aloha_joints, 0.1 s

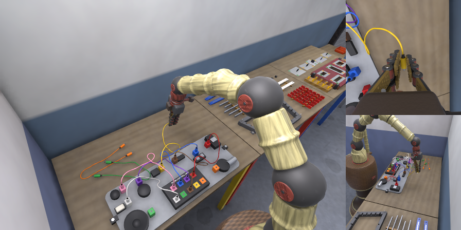R joints -7 22 23 80 0 45 -84, 711 86 969, 17 2 -99, 98 3 17, 13. Torso joints 176. Base. Camera 31 411 1755, 64 -31 -70, -38 -92 6
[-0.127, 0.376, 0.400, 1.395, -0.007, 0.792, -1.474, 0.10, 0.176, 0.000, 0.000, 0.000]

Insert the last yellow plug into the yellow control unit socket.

[-0.112, 0.307, 0.435, 1.474, 0.019, 0.718, -1.087, 0.09, 0.176, 0.000, 0.000, 0.000]
